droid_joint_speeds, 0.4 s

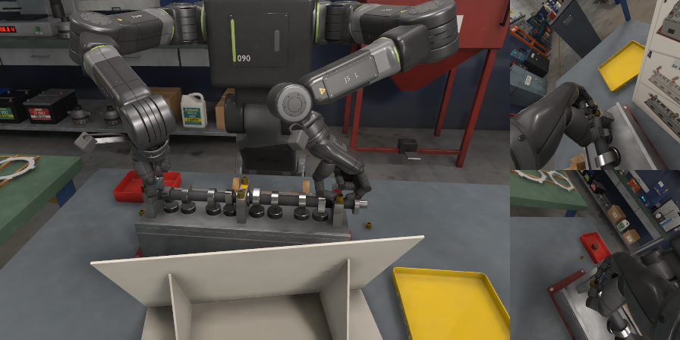R joints 95 19 -111 66 111 -109 -166, 470 -186 162, 0 1 -100, -86 -51 0, 9, tips 17 30 106, 18 64 108, 6 43 74, -10 40 66, -21 39 59. L joints 97 27 -111 94 80 -105 157, 466 205 161, 0 0 -100, 1 -100 0, 9, tips 18 -29 106, 18 -64 108, 6 -43 74, -10 -40 66, -21 -39 59. Torso joints 343. Base. Camera 1079 128 582, -86 -13 -50, -13 99 -2

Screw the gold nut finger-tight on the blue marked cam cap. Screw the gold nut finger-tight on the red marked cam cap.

[0.00, 0.00, 0.00, 0.00, 0.00, 0.00, 0.00, 0.98, 0.001, 0.014, 0.000, 0.001, -0.016, 0.001, 0.000, 0.000, 0.000, 0.000, 0.000, 0.000, 0.000, 0.000, 0.000, 0.00, 0.00, 0.00, 0.00, 0.00, 0.00, 0.00, 0.98, 0.000, -0.013, 0.000, 0.004, 0.017, 0.001, 0.000, 0.000, 0.000, 0.000, 0.000, 0.000, 0.000, 0.000, 0.000, 0.000, 0.000, 0.000, 0.000]
